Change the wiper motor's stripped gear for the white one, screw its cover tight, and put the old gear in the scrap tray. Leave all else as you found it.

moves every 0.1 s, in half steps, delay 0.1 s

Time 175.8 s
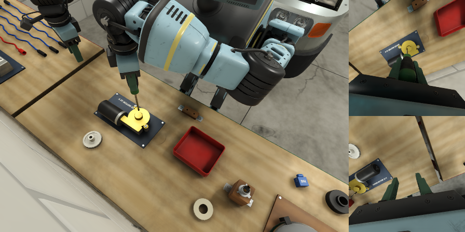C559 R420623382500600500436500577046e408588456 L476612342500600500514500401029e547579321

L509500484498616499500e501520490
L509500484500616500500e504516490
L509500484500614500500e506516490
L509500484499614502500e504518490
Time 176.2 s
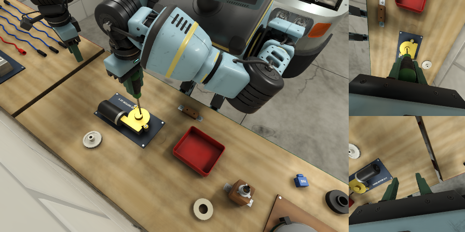C559 R420623382500600500436500577046e408588456 L478612338500600500426500433029e548584318

L509500484497616500500e505514491
L509500484498616499500e507510492
L509500484498616499500
L509500484500616500500
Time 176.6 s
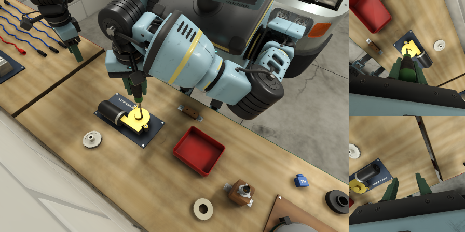C559 R420622382500600500436500577046e408588456 L480612335500600499400500503029e549586316

L509500484500614500500e509506492
L509500487500608500500e522476496
L508500488500598500500e528454501
L506504490500572500500e524460503
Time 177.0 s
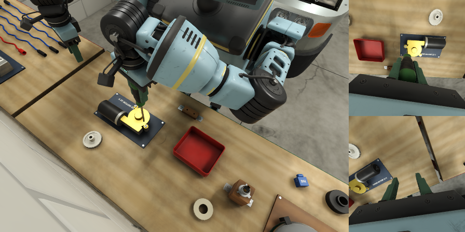C559 R420623382500600500436500577046e408588456 L482612331500600499436501576029e552586315

L504510493500544500500e518478500
L501510496500520500500e508492499
hold
hold
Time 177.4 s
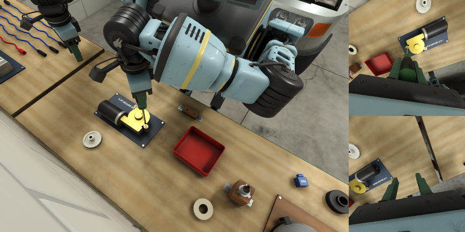C559 R420623382500600500436500577046e408588456 L483614330500600500468501595029e556581315

L499498502500500500500
hold
L500500500
hold
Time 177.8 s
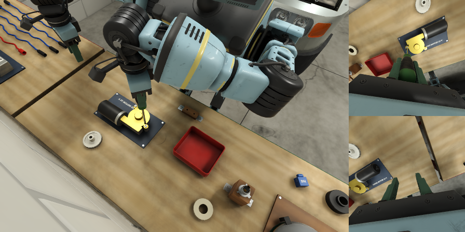C559 R420623382500600500436500577046e408588456 L483614330500600500469501595029e555581315

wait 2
L500508500
L500518500499502502500
L501522498
L501520498
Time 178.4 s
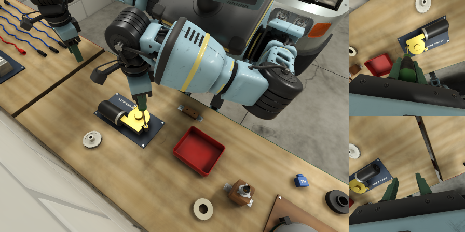C559 R420623382500600500436500577046e408588456 L483616330500600499469501595029e556582315

hold
L500510500
hold
hold
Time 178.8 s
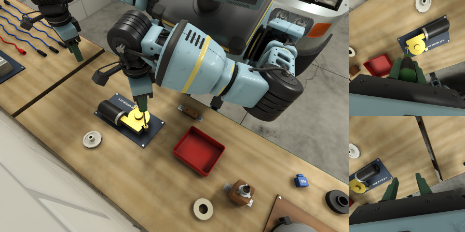C559 R420623382500600500436500577046e408588456 L483617330499600499469501595029e556583314

hold
L498510499501450498500e502494501
L498508499501400498500e503484505
L499508502501382498500e505480507
L499508502501380498500e503484505
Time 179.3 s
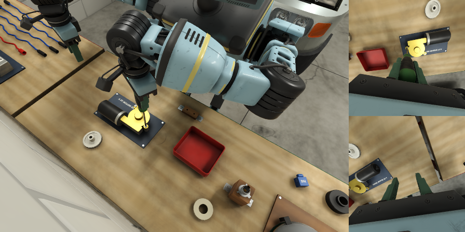C559 R420623382500600500436500577046e408588456 L483617330500600499438500578029e557581314

L500506500501380498500e506484505
L500506500503380500500
L500506500501380498500e506480508
L499506502501380498500
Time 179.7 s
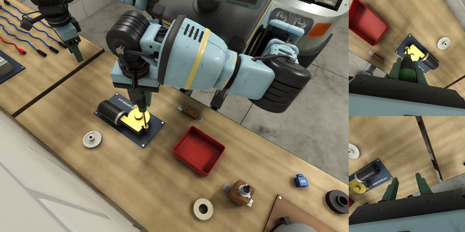C559 R420623382500600500436500577046e408588456 L483617330500600500400500501029e558577316

L499506502501380498500e505480510
L500506500501380498500
L500506500503380500500e505474512
L498506499503380500500
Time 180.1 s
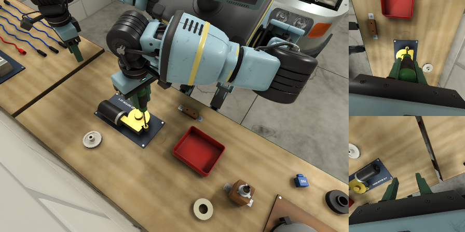C559 R420623382500600500436500577046e408588456 L483617330500600500437500423029e559572318

L499506502501380498500e504474517
L499504502501380498500
L499504502501380498500e504472520
L500504500503380500500
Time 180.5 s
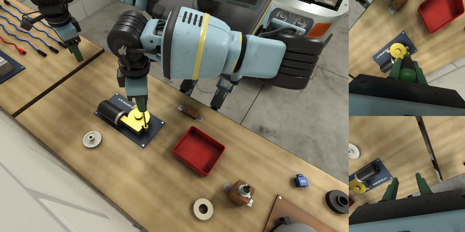C559 R420623382500600500436500577046e408588456 L483617330500600500532500405029e560565323

L500504500503380500500e503472521
L500504500503382500500
L499504502501382498500e499470528
L499504502501380498500
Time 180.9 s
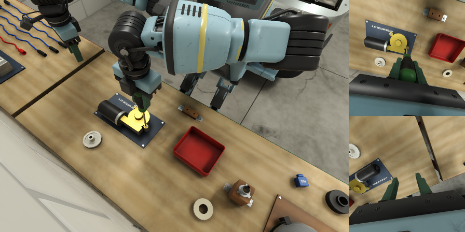C559 R420622382500600500436500577046e408588456 L483617330499600500589501455029e561560326

L499504502500380500500e498470533
L500504500502390501500
L500504500502430501500
L500504500500474500500
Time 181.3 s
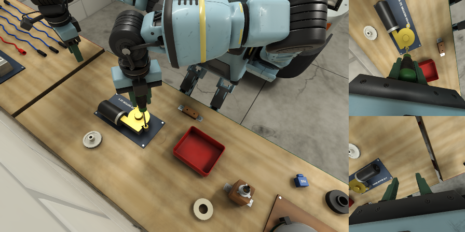C559 R420623382500600500436500577046e408588456 L483617330499600499592501539029e560554332

hold
hold
L500498500
L500492500500510500500e502514483
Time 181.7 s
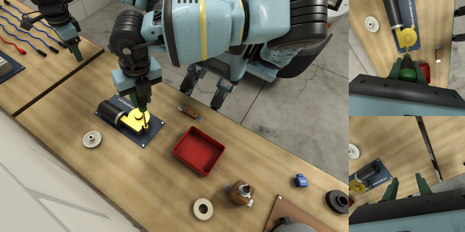C559 R420623382500600500436500577046e408588456 L483617330499600499587501550029e560553333

L499492502500550500500e502548449
L500496500500594500500e501572432
L501500496500614500500
L500500497500618500500
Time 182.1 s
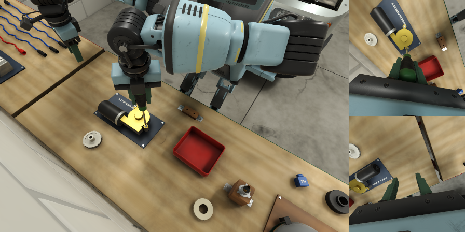C559 R420623381500600500436500577046e408588456 L483616330499600500600501493029e560565322

L499498502497618500500e495528482
L499500502497618500500
L499500502500618500500e495524488
L500502500500618500500
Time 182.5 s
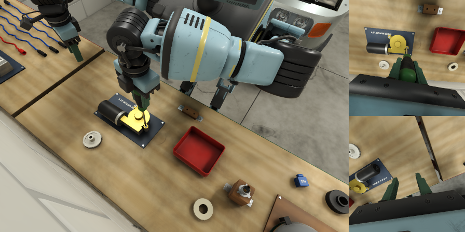C559 R420622382500600500436500577046e408588456 L483616330499600500566500425029e559570319

L502500501500618500500e496522489
L502500501498618499500
L500498500497618500500e494520492
L500500500500620500500
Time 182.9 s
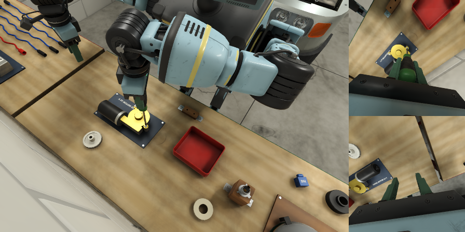C559 R420622382500600500436500577046e408588456 L483616330500600500483500401029e558575316

L500500500500620500500e495520493
L500502500499618502500
L500500500499618502500e493514496
L500500500498620499500
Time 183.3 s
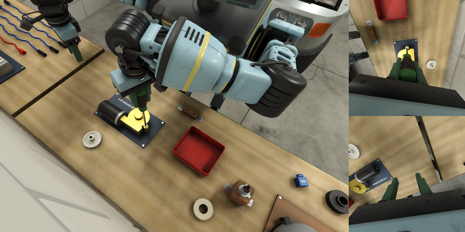C559 R420623382500600500436500577046e408588456 L483616330500600501413500451029e557580315

L500500500498620499500
L500500500499618502500e495514496
L500500500500618500500
L500500500500616500500
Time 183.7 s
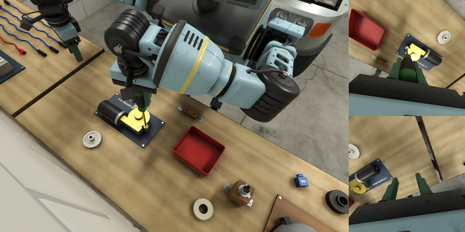C559 R420623382500600500436500577046e408588456 L483616330500600500407500538029e555584314

L500500500500602500500
L500502500499582502500
L500508500499546502500
L500512500500508500500
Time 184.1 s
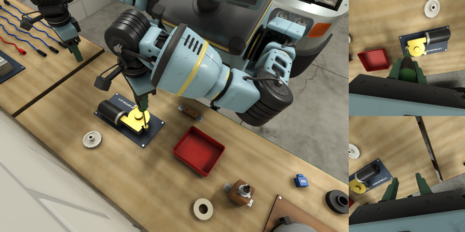C559 R420623382500600500436500577046e408588456 L483617330500600499452501588029e554588313

L500510500501452498500
L500508500501406498500
L500508500501384498500e507488501
L500508500501380498500e510486501
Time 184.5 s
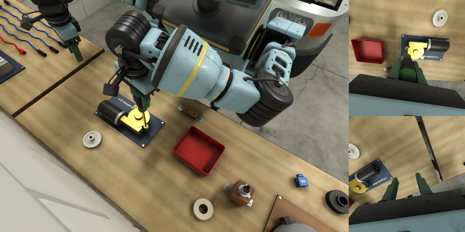C559 R420623382500600500436500577046e408588456 L483617330500600500414500550029e554587313

L500508500501378498500e506484502
L500508500501378498500e509484502
L500508500501378498500
L499508502501380498500
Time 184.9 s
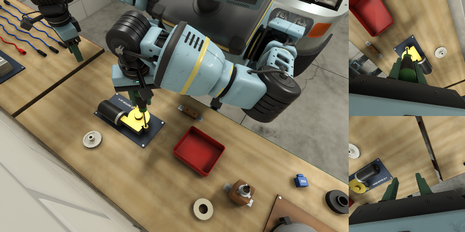C559 R420623382500600500436500577046e408588456 L483617330500600500403500475029e556584314

L500508500503378500500e506484502
L500508500503378500500e509484502
L498508499503378500500e507484504
L498508499501378498500e506482505
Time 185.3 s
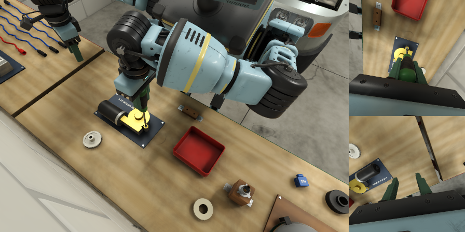C559 R420623382500600500436500577046e408588456 L483617330499600500459500409029e557580314

L498508499501378498500e508480507
L500508500500380500500e508480507
L498508499500380500500e506480508
L498508499501378498500e505480510
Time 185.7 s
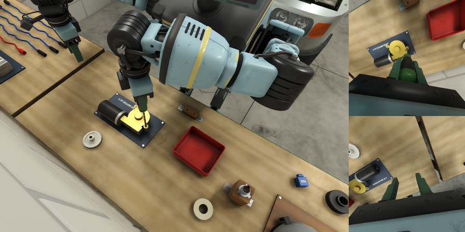C559 R420623382500600500436500577046e408588456 L483617330499600500545500411029e558576316

L498508499501378498500e506478511
L501508498500378500500e506476511
L501508498500378500500e505476512
L500508497500382500500
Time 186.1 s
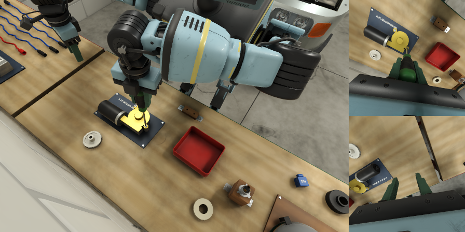C559 R420622382500600500436500577046e408588456 L483617330499600499600501491029e560569319

L500508497501396498500e500496503
L500508497501416498500
L501508498500450500500
hold
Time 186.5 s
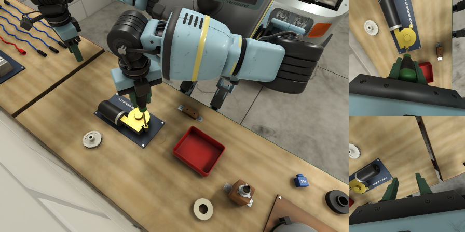C559 R420622382500600500436500577046e408588456 L483617330499600500589501546029e560568320

hold
hold
L498500499
L498492499500506497500
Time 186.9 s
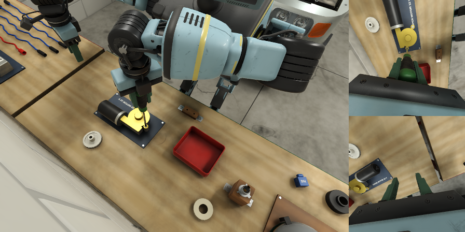C559 R420623382500600500436500577046e408588456 L483617330499600499587501549029e560568320

L500490500498548499500
L500496500499594502500
L500500500500614500500e499524486
L500500500500618500500
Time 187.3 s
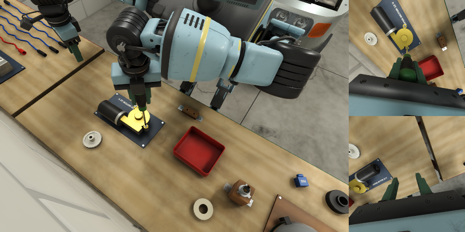C559 R420623382500600500436500577046e408588456 L483616330499600499600501504029e559570319

L499498502500618500500e495522490
L500500500500618500500
L500500500497618500500e495522490
L500502500497618500500
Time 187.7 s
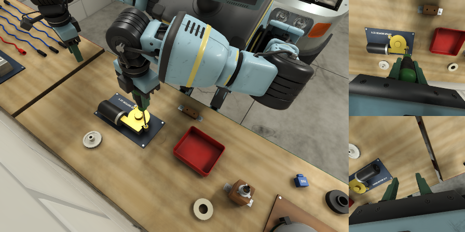C559 R420623382500600500436500577046e408588456 L483616330499600500566501425029e558575316

L502500501500620500500e495518493
L502500501500620500500
L500500500500618500500
L500500500498618499500e493518496
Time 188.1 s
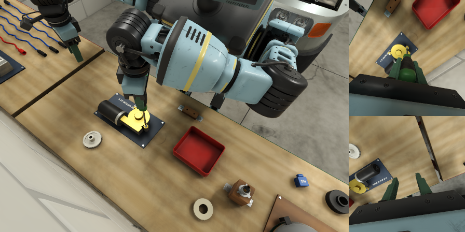C559 R420623382500600500436500577046e408588456 L483616330499600500483500401029e557580315

L500500500497620500500
L500500500499620502500e494512498
L500502500500618500500
L500498500500618500500
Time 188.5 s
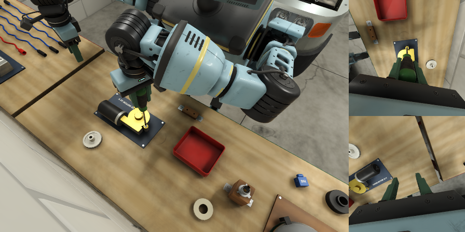C559 R420623382500600500436500577046e408588456 L483616330500600501412500452029e555584314

L500500500500620500500e493512499
L500500500499620502500
L500500500499618502500
L500500500499616502500e496508499
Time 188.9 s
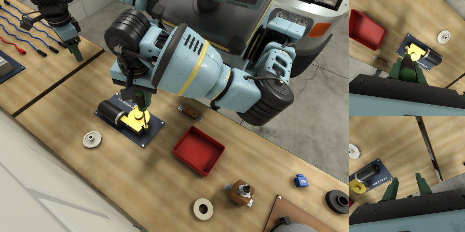C559 R420623382500600500436500577046e408588456 L483616330500600500407500538029e554587313

L500500500498602499500e505482504
L500500500500580500500e507476504
L500506500500546500500
L500512500500508500500
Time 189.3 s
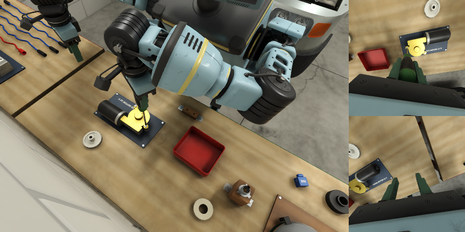C559 R420622382500600500436500577046e408588456 L483616330501600500452500588029e554586314

L500510500500454500500
L500508500500406500500e507490501
L500508500501384498500e509484502
L500508500503380500500e506484502
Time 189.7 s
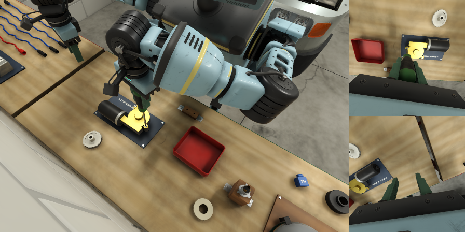C559 R420623382500600500436500577046e408588456 L483617330500600500420500560029e555585314

L500508500501378498500e506486502
L500508500501378498500e507484504
L500508500501378498500
L500508500503378500500
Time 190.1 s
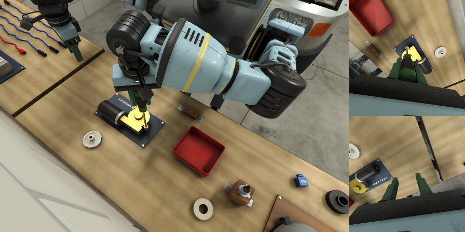C559 R420623382500600500436500577046e408588456 L483617330500600500403500475029e557581314

L500508500501380498500e506484505
L497508500501380498500e506478508
L499508502501378498500e506478508
L500508500501378498500e506480508
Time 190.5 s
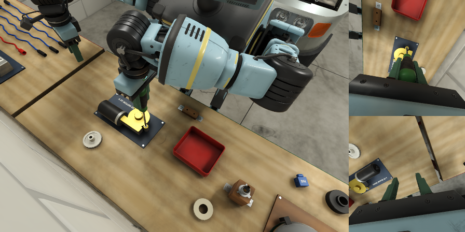C559 R420622382500600500436500577046e408588456 L483617330499600500459500409029e558577316

L500508500503380500500e506480508
L498508499503380500500e505480510
L498506499501378498500e505478512
L499506502501378498500
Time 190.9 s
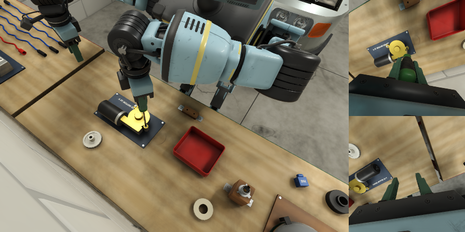C559 R420623382500600500436500577046e408588456 L483617330499600500545501411029e559571318

L500506500500378500500e502474515
L500506500500380500500
L500506500503380500500e501472520
L498506499501382498500
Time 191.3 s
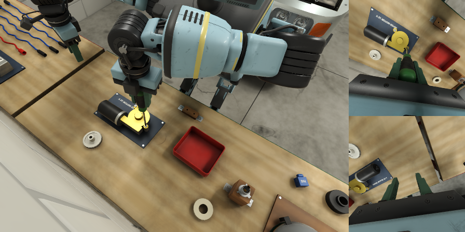C559 R420622382500600500436500577046e408588456 L483617330499600499598501479029e560566321

L500506500501396498500e497500500
L500506500500416500500e497526482
L501506498500450500500
hold
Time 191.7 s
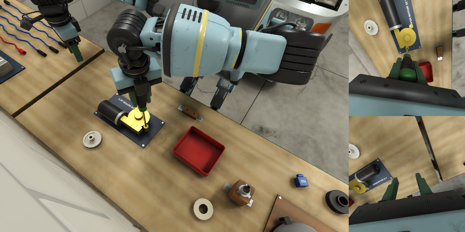C559 R420623382500600500436500577046e408588456 L483617330500600499589501546029e560565322

L500506500500496500500
hold
hold
L500500500e498510493
L501492498502508501500e499518486
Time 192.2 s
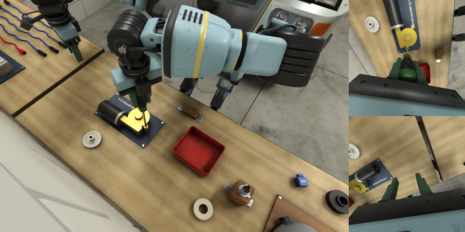C559 R420622382500600500436500577046e408588456 L483617330500600499587501549029e560566322

L500492497502548501500e496526483
L500496500500592500500e493530483
L500500500498614499500
L500500500498618499500e494524489
